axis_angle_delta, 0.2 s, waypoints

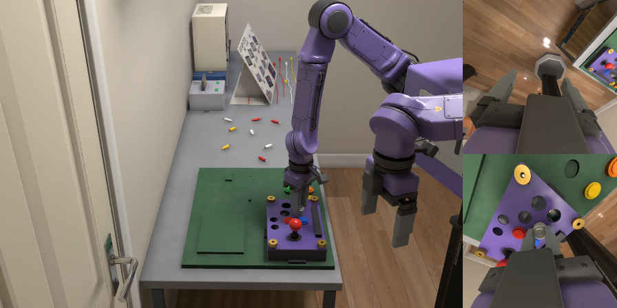R 367 -255 92, 0 0 -100, -89 -46 0, 23. L 439 242 392, 0 0 -100, 0 -100 0, 94. Base. Camera 939 897 982, -27 -83 -49, -95 32 -2

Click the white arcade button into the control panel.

right position: 0.0 0.0 -1.4; rotation: 0.75 0.66 -0.03 0.1; gripper: 0.0
left position: 0.0 0.0 0.0
base: 0.0 0.0 0.1
